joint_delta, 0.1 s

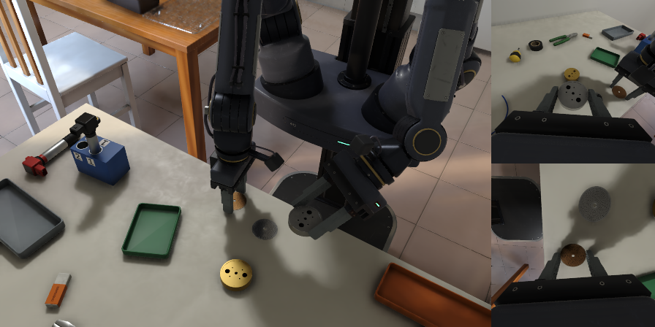R joints -32 48 -20 100 -7 40 107, 462 -76 12, 0 0 -100, 99 10 0, 51. L joints -38 37 -49 123 113 43 37, 511 103 112, 63 -52 -57, -64 -77 0, 57. Torso joints 463. Camera 968 245 694, -62 -36 -70, -51 86 0

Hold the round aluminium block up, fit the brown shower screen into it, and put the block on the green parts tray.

R482477493561495468507493 L499498499501500500499490
